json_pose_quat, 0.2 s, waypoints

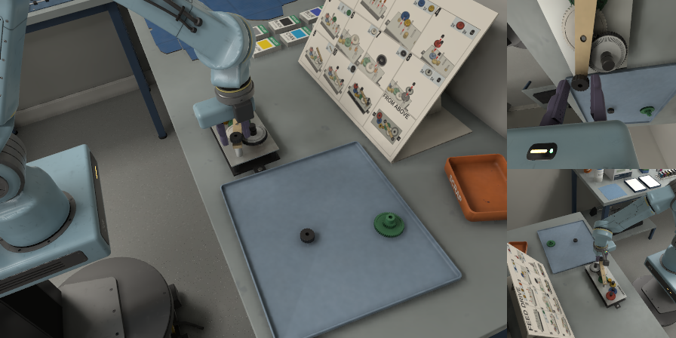R 526 -114 86, 1 0 -100, 100 0 1, 34. Base. Camera 396 -674 589, 16 67 -73, 92 -36 -12
{"arm": {"position": [0.526, -0.114, 0.086], "rotation": [0.003, 0.706, 0.708, 0.002], "gripper": 0.034}, "base": [0.000, 0.000, 0.000]}

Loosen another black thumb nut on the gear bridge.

{"arm": {"position": [0.524, -0.122, 0.086], "rotation": [0.000, 0.863, 0.505, 0.004]}}
